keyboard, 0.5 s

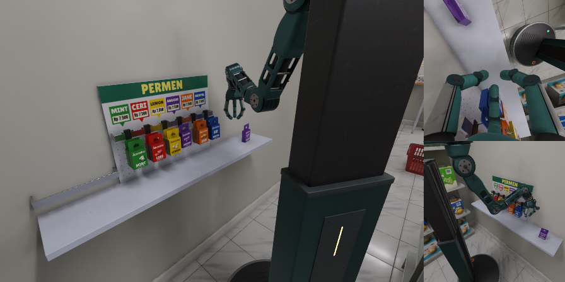R 115 300 1065, 3 100 -4, -12 -3 -99, 26, tips 0 -22 152, 18 11 152, -18 11 153. Base. Camera 508, -1 38 92, 100 3 0

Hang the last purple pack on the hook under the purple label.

> d62 f45 w107 i6 l2
